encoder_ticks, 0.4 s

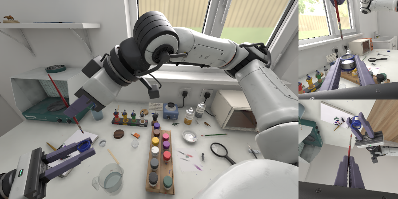R joints 109 49 -79 129 -94 58 -143, 431 -16 403, 50 61 -61, -79 62 -2, 5. L joints 34 41 -45 102 -45 49 -80, 430 -11 252, 0 -100 0, -100 0 0, 36. Torso joints 335. Base. Head -35 34. Camera 142 -51 583, 68 -47 -56, -57 -82 0
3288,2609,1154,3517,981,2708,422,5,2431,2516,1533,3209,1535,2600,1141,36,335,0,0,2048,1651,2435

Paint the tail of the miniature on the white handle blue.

3181,2645,1114,3584,849,2623,437,0,2431,2516,1533,3210,1535,2600,1141,0,335,0,0,2048,1651,2435
